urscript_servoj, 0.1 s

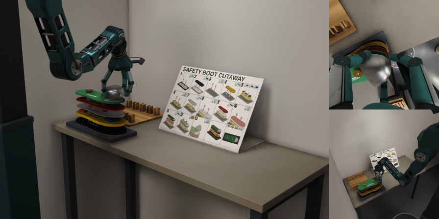R joints 0 12 102 13 -79 157, 501 22 252, -1 -4 -100, -91 -41 3, 73, tips 0 -43 152, 22 13 152, -57 33 153. Torso joints 839. Base. Camera -850 -1053 662, 81 52 -27, 54 -84 0
servoj([-0.0079, 0.2158, 1.7873, 0.2319, -1.3734, 2.7480])
rq_move(129)
set_thumb([0.000, -0.043, 0.152])
set_index([0.022, 0.013, 0.152])
set_middle([-0.057, 0.033, 0.153])
set_torso([0.839])
set_base([0.000, 0.000, 0.0000])

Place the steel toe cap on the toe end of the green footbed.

servoj([-0.0120, 0.2134, 1.7833, 0.2228, -1.3755, 2.7379])
rq_move(154)
set_thumb([0.000, -0.025, 0.148])
set_index([0.022, 0.012, 0.152])
set_middle([-0.031, 0.018, 0.153])
